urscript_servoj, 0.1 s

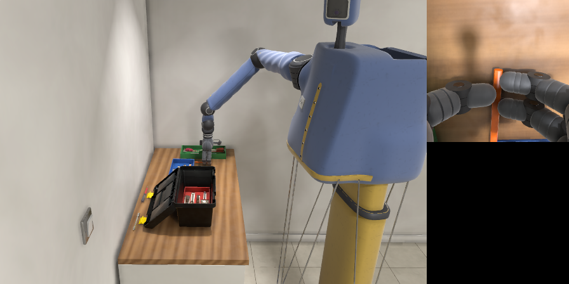R joints 72 87 -116 92 -45 -2 18, 430 -804 14, 0 0 -100, 25 97 0, 2, tips 0 -14 158, 15 11 160, -15 11 160. Torso joints 907. Base. Camera 718 1294 1061, -14 -91 -39, -99 15 1
servoj([1.2516, 1.5221, -2.0281, 1.5974, -0.7912, -0.0368, 0.3147])
rq_move(252)
set_thumb([0.000, -0.014, 0.158])
set_index([0.015, 0.011, 0.160])
set_middle([-0.015, 0.011, 0.160])
set_torso([0.907])
set_base([0.000, 0.000, 0.0000])

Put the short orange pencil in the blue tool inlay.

servoj([1.2724, 1.5519, -1.9958, 1.6251, -0.8441, -0.0437, 0.3093])
rq_move(255)
set_thumb([0.000, -0.010, 0.156])
set_index([0.015, 0.008, 0.159])
set_middle([-0.015, 0.009, 0.159])
set_base([0.000, 0.000, -0.0003])
